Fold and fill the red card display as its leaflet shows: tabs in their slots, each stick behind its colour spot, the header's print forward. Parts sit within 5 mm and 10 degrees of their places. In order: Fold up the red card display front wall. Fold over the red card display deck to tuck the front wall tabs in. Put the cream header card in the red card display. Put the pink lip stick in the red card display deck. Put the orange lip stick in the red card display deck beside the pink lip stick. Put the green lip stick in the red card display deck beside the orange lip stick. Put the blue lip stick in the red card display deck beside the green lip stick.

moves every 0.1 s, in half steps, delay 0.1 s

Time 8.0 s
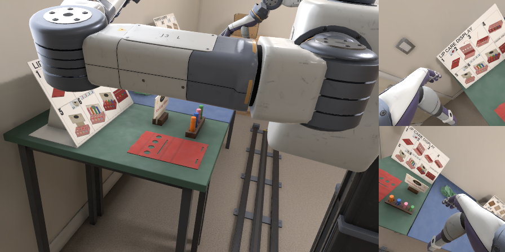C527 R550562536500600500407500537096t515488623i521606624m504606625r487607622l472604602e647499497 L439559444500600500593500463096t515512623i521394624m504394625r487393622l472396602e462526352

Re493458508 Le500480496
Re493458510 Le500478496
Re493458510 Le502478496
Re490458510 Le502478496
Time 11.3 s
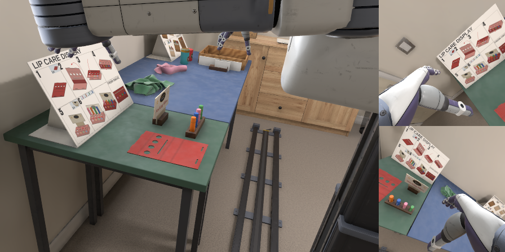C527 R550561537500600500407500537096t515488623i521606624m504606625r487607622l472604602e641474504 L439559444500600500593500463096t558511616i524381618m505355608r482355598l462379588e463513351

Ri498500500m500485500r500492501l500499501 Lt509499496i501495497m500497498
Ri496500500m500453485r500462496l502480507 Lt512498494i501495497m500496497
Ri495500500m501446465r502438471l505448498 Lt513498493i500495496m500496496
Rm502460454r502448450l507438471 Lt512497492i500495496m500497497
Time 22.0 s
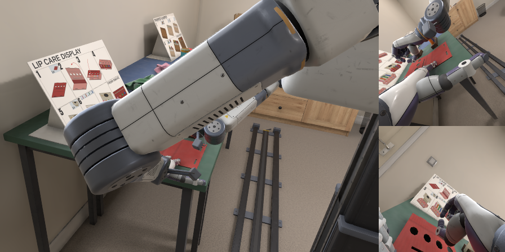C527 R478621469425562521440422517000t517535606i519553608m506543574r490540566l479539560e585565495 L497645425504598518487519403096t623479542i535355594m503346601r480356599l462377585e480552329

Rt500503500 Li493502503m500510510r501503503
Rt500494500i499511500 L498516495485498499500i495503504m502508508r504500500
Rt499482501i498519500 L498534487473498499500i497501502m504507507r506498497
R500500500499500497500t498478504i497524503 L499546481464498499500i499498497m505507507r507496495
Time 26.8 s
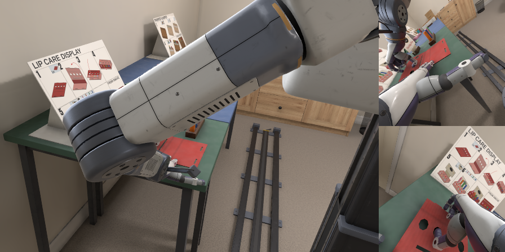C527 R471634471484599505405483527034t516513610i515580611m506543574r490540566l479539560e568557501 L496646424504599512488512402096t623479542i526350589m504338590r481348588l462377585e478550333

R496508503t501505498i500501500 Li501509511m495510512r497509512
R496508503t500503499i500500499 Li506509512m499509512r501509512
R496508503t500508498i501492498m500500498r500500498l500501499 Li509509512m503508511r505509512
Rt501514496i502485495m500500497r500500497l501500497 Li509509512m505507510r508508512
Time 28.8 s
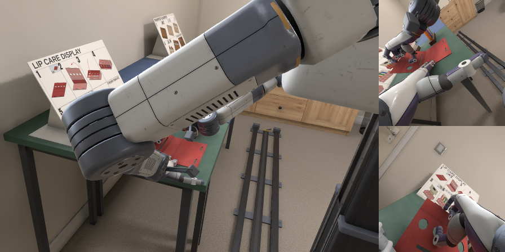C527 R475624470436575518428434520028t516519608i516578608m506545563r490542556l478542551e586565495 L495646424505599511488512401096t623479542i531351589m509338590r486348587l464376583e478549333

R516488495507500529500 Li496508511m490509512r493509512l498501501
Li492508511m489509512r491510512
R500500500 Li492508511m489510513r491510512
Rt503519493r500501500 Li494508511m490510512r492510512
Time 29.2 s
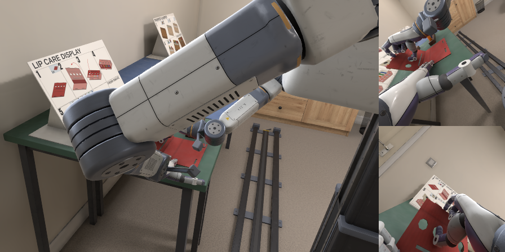C527 R478621469423560522442420516028t516519608i516578608m506545563r490542556l478542551e588567492 L496646424505599511488512401096t623479542i527350588m504338589r481348587l462377585e478549333

Li498508511m494510512r495510512
Rt502516495i502486496 Li503509511m498509512r500509512
Rt503512500i501490503m500498506 Li508509511m503508511r505509512
Rt502501512i500504514m499500530r500499502l500500501 Li509509512m507506510r509508511
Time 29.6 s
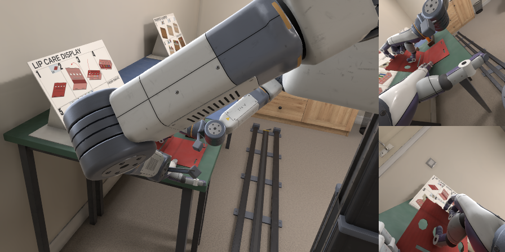C527 R478621469423560522442420516028t516519608i516578608m506545563r490543556l478542551e588567492 L497646424504599512486512402096t623479542i523350589m500338589r477349588l461377585e478549333

Rt500484517i503521516m498523554r500498504l501499503 Li509510511m508506509r510509511
Rt497470512i506529510m500559553r500498507l501497504 Li508509511m506506509r508509511
Rt499472503m501553530r500499504l501498507 Li504509511m502509512r504509511l499501501
Rt500485498i504507499 Li500508511m496509513r498508510l500500501
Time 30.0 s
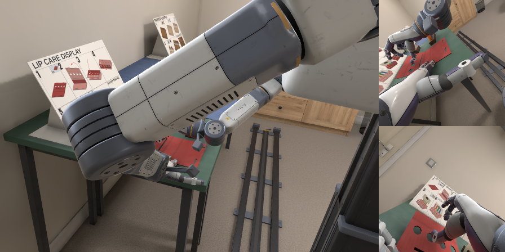C527 R478621469423560521442420516064t516504625i519598625m504567619r490541560l479540554e588567492 L495646424505599511488512401096t623479542i532351589m509338589r486348587l461377585e478549333

Rt500492498i502502500m501515499r500500502 Li495507510m491509512r493507510
Rt499493498l500500502 Li491507509m489509512r490506508l501500500
Rt499494498r500500502 Li490507510m489510512r490506508l500500499
Rt499503500i500496501m500497500r500500502 Lm490510512r492508509l499498497
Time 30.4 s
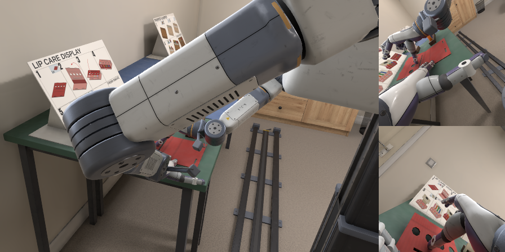C527 R478621469423560522442420516096t515489624i523605625m506604625r490541564l479539559e588567492 L496646424505599511488512401096t623479542i527351589m504338589r481348587l461377585e478549333

R494498503498500492500t500515501i500488500m500488500 L498522492i497507510m494509512r496508510l499500499
R486490504493500483500t500516501m500488500 L496510498i503509512m499508511r502509512l500501501
R482480504492500473500t500514501i500493499m500488500 L496500503i508509511m505507510r507508511l501501502
R480476503491500466500t500513500i500491499m500488500 L500494504i509507509m509507510r511508511
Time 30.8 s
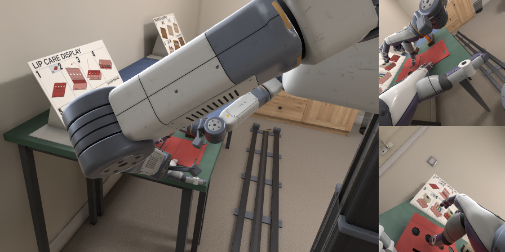C527 R478620469426565520438424518078t515501624i523592626m506595625r490541565l479539560e589567494 L497645424504599510486510401096t623479542i523352591m500339591r477350590l461377584e477549334

R479476500491500463500t500514500i500488500m500488500e484476530 L503490506i510503503m510505507r511508510
R479478500491500463500t500512500i500488500m500488500 L507488508i509498497m508504506r510508509
R482486499491500463500t500510500i500488500m500488500 L508482507i504497495m503504505r505509509l500500499
R482496499489500462500t500509500i500488500m500488500 L505476503i496496495m495504506r498508509
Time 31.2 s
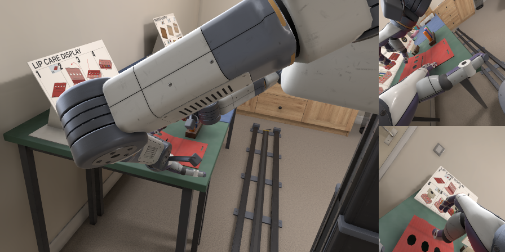C527 R474616469444581516422442522049t515517625i523580625m506581625r490541565l479539560e586562499 L497642425505600505488505401096t623479542i534357597m511344598r488355597l462377585e475546335

R480504498489500462500t500509500i500489500m500489500 L504476497i493497496m489506508r491505505l500500499
R480506498489500462500t500505499i500497500m500497499l500500499 L507478492496502500500i494498497m493502502r490498498
R480508498489500462500t500501500i500498500m500498500l501500500 L525484488i497498498m498498498r494494494l500500501
R482508499490500460500t500505499i500496499m500496499l500500499 L547492485r500494494
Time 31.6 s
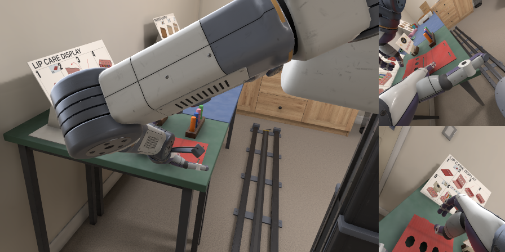C527 R471616469467594509410465526026t515527624i523568625m506567625r490541565l479539560e577558503 L498637425505600501488501401096t623479542i528355595m503350606r482361604l461377584e473543335

R482508499490500460500t501516496i499490498m500491498r500500498l500500498e436470509 L549504486i500499498r502497496
R483508498489500462500t500502500i500499500m500499500r500500501l500500501e436470504 L533512489i500501501m501499499r502497496
R480508498489500462500t500496501l500500501 L516518495i499503503l500500499
R479510500491500463500i501504501 L505520498m501499498l500499499
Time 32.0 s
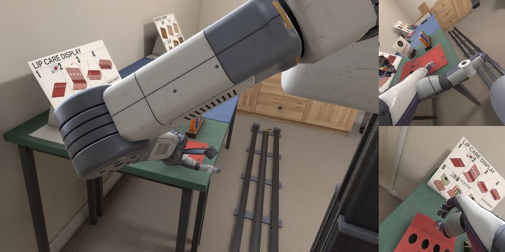C527 R469618468493600502404492527010t516536622i523561624m506562624r490541565l479539559e565553504 L506637422504600500487501401096t623479542i527354594m504346602r482357600l462377585e477548331

R479510500491500463500 L500520500m500499498r500496495l500500499
R480510498491500463500 L500520500m500498497r500496495
R480508498489500462500 L500524496m500496494l500501501
R482510499490500465500 L499528493m500496494r500499499
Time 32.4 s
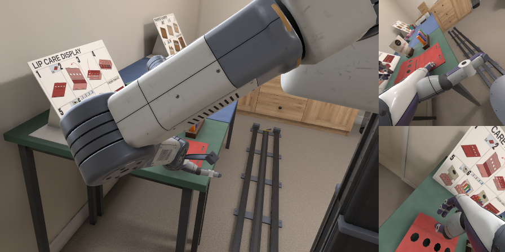C527 R466620468518598495406519527022t515529624i524565625m506565625r490541566l478539560e553549502 L507641422505600501487502401096t623479542i526357596m504345600r482353596l462377585e479550331

R484508500491500470500 L499534490m500496494
R488508501494500478500 L497540489i501502502m500496494r499500500
R493504501496500486500 L498544487i501504505m499497495r499500499
L498548487i501503505m499501501r498501502
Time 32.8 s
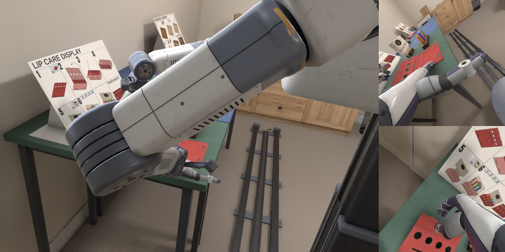C527 R464621467539592489412540525022t515529624i524565625m506565625r490541566l478539560e542547496 L506644421505600505487506401096t623479542i527353591m505338590r483349589l462377585e481552330

L498544487i501503506m498506510r497503505
Li501507509m498508513r496506509l499500500
Li501508512m498508513r495509512l498502502
Lm498508513r495509512l498503504
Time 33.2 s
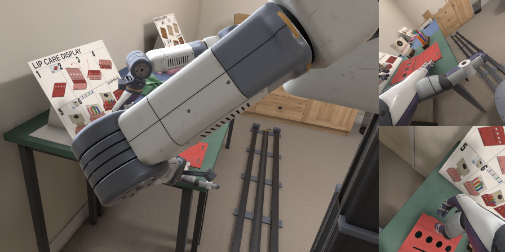C527 R464621467541591488413542525022t515529624i524565625m506565625r490541566l478539560e541547495 L506647421505599510486511402096t623479542i527349587m504336587r482346585l461376584e482554328

Li501508512m498509513r495509512l498504504
R499510502500498500500 Li502509512m498509513r495509512l498502502
R505528496500492500500 Lm499509513l497498497
R507544492500490500500 L499536486m500509513r496508511l499497496
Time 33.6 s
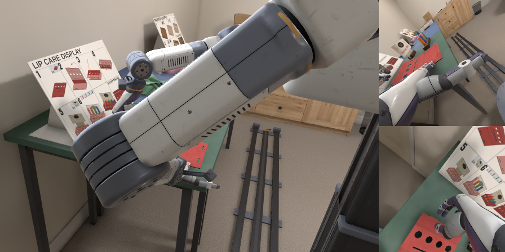C527 R464621467541591489413542524022t515529624i524565625m506565625r490541566l478539560e541547495 L506646422505599512486512402096t623479542i527351590m504338590r481349589l459378587e483554328

R507552495 Li503508511r497509511l501497496
R505544498 Li504508510m501509512r498509512l503500500
R512528499e506504501 Li504508511m501509513l503501502
R517512498 Lr498509512
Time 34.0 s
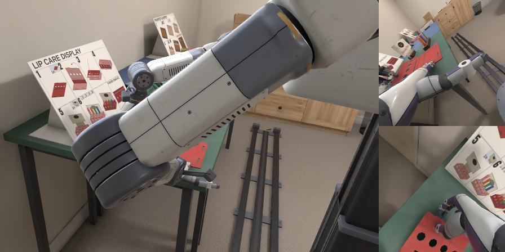C527 R466630466541591490412542520022t515529624i524565625m506565625r490541566l478539560e542551492 L506646422505599512486512402096t623479542i527351590m504338590r481348588l459375583e483555328

R519500499501500507500t500499500 Lr498509512
R516500500503500515500 Li503507509l501500500
R511500501506500526500 Li503506507r497509512
R509504500507500533500 Li502505506m499509512r496509512
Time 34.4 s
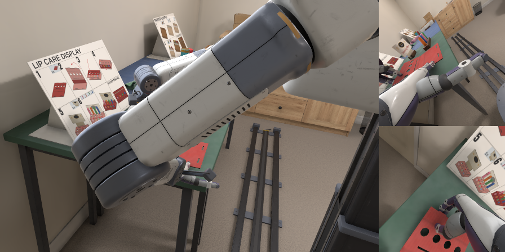C527 R469631465536593492410537521022t515528624i524565625m506565625r490541566l478539560e546551496 L506646422505599512486513402096t623479542i528352591m505339591r482349590l461377585e483554328

R507506499509500539500 Li501503504m498509512
R507506499509500539500 Li501502503r495509512
R510506499508500541500 Li501501501m498509512r495509511
R510508499508500541500t500504499i499496499m500498499r500500499l500500499 Li501500501m498509513
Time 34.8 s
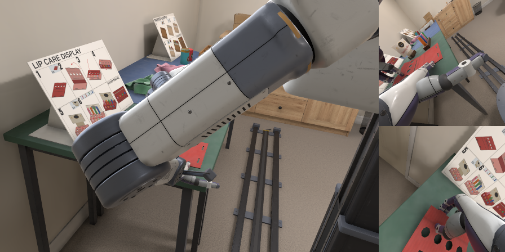C527 R470631465512599498403512522024t515528624i524568626m506566625r490541566l478539560e557554499 L506646422505599512486512402096t623479542i527351590m504338591r482349589l462376584e483554328

R512510499509500539500t501508498i499493498m500496498r500500497l501500497 Lm498509513r496509512
R512510499509500539500t501511498i499491498m500494498 Li502503505m499509513r497509512
R512508499507500538500t502512497i499490498m500493498r500500497l501501497e559530489 Li502508512m500508513r497509512l499502502
R512508499508500536500t501511497r500500497l501500497 Li503509512m501508513r498509512l498502502
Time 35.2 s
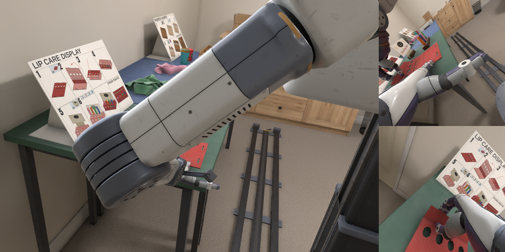C527 R471631464486599503404485522020t515531623i524568626m506565625r490541564l479539557e569559499 L506647421504599511486512402096t623479542i527349587m503337588r481347587l462376584e483555328

R512510499508500536500t501505499i499492498r500500497l500500498 Li503509512m501509513r498509512l499501501
R516510500508500536500t500501500i499494498m499498499r500500497l500500498 Lm501509513r499508512
R522510498507500533500t500499501i499495499m500499500r500500497l500500498 Li502509511l501499499
R527512496506500526500t500496501i500496499m499500500r500501498l500501498 Li501509511m500509512r498509511
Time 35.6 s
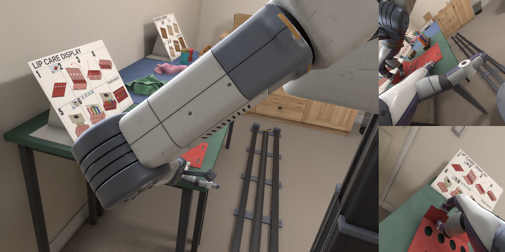C527 R472630464462592508410461521014t515537622i524567625m506563624r490540560l479539554e580565495 L506646422504599512486512402096t623479542i528351590m505339591r482349589l460378586e483555327

R531514494t500493502l500501499 Li500509511r497509512
R531514494501500503500i500495499m500499500r499501501l500501501 Li499509511m499509512
R527512496499500490500m500498499r499500502l500500502 Li498509511m498509512r496509512
R524510497496500482500r500500503l500500503 Li498509511m498509512
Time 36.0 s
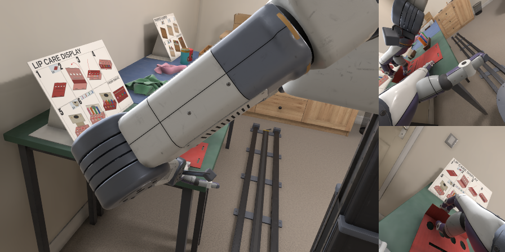C527 R477630463451587511416450520020t516534623i524569626m506567626r490541559l479540553e587568491 L506646422505599512486513402096t623479542i528352590m505339591r482349589l461377585e483555327

R520510497495500477500 Li498509511r496509512
R517510498495500472500t500501500i499493499m500493498 Lm498509512
R512510499494500465500t500497501i499495500m500495499r500500502l500500503 Li499509511m499509512r498509512
R510510499492500459500i499494499m500494498l500500502e455470532 Li500509511m500509512
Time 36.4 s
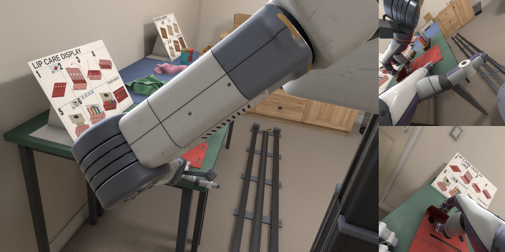C527 R480631462463593508410462521024t515531624i525570626m506570626r490541562l478540556e586566495 L506646422505599512486513402096t623479542i527352591m503339592r481349590l461377585e483555327

R509512500491500459500i499493499m500493498r500500502 Li501509511m501509512r500509511
R509514500490500456500t500499500i499492498m500491498r500500502l500500501 Lm502509512r500507510
R507514499490500456500i498491498m500490497 Li501509511r500506508
R507514499490498456500i498491498m500489497 Lr499504506
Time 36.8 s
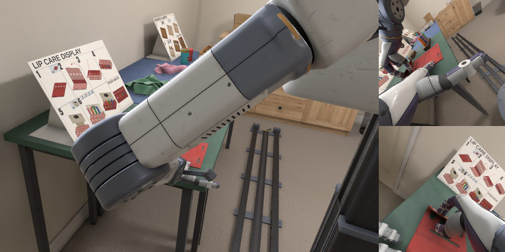C527 R482632462487599503403487523027t515528625i524569626m506571627r490541564l478540558e577560500 L506646422505599513486513402096t623479542i528352592m505340593r482350591l461377585e483555327

R506516501490498456500m500488496r500499501l501499501 Lr499506508
R504516500491500461500i500495499m500489497 Li499509511m499509512r499508510
R499512502495500475500i500499500m500495499 Li498509511r498509511
Ri501500500m500504501 Li497509511m498509512r498509512
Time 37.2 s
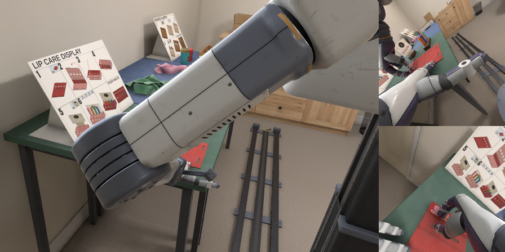C527 R483632462513599496403514522018t515528624i523562625m506560623r490540566l479539559e567556502 L506646422505599512487513402096t623479542i528352591m505339592r482349590l461377585e483555327

Ri501501500m500506502 Lr497510512
Ri501502501 Lm498509512
R504512500t500497500i501505501m500506501
R498496508499500490500t500485500i501517501m500517501 Li499509511r499509512
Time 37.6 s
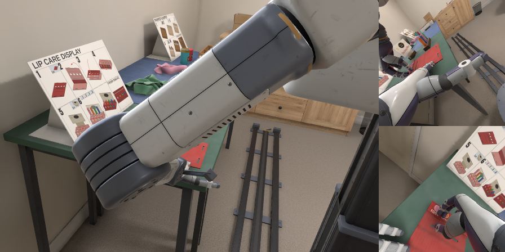C527 R483632462517598496404518522019t515529624i523563624m507563624r490540566l479539559e566556502 L507646422505599512486513402096t623479542i526352591m503340592r481350590l461377585e483555327

R490476519496500482500t500481500i501521501m499526500 Li500509511m501509512r501509512
R471464532495500477500i500526499m499525499 Li501509511m502509512r502509512
R459466537493500471500i499513499m499517498e441466504 Li502509511m502509512r502509511
R457482533494500469500t500498500i499503500m500499500 Lm502509512r502508510
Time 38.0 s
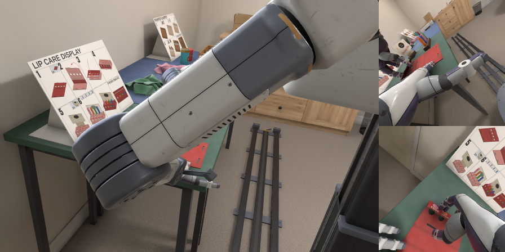C527 R482628465526596494406527522060t515511625i524584625m506588625r490540566l479539559e562553503 L506646422505599512486513402096t623479542i527352591m504340593r482350591l461377585e483555327

R460502531494500469500i500495501m501493501 Li500509511m501509512r500506509
R477520522494500474500m501492502 Li499509510m499508511r499504505
R490526515494500481500m500496501 Li497508510m497508511r497503504
R501522507m500498500 Li496509510m496509512r496507509
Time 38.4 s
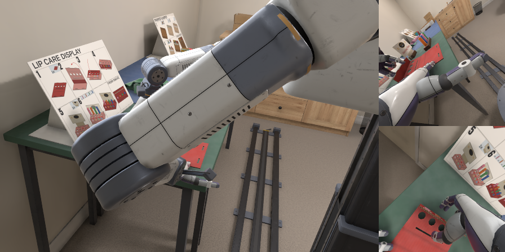C527 R476626470545589490413546520062t515509625i524585625m506586625r490540566l479539559e550549500 L506646422505599512487513402096t623479542i529352591m506340592r483349590l461377585e483555327

R503514504500500496500 Li495509511m496509513r496510512
Li496509511m496509512r496509512
Li498509511m498509513r498509512
Li500509511m500509512r500509512
